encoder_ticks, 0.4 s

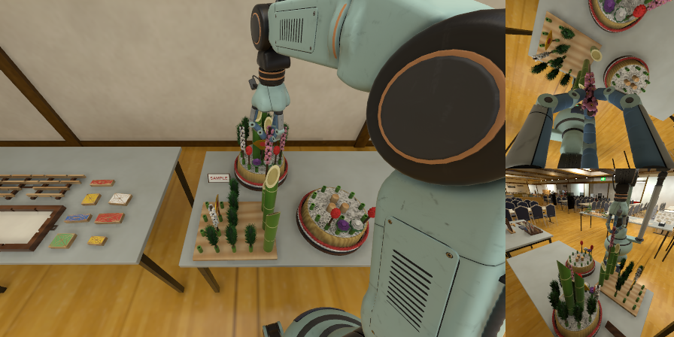R joints -10 14 79 -2 83 110, 478 80 482, -4 -2 -100, -16 -99 3, 16, tips 0 -16 146, 14 8 146, -14 8 146. Torso joints 305. Base. Camera 48 197 817, 67 -11 -73, -16 -99 0
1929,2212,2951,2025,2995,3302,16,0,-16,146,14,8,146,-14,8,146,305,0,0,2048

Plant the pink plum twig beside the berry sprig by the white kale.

2055,2141,3078,2029,2937,3178,2,0,-6,142,1,0,139,-1,1,139,305,0,0,2048
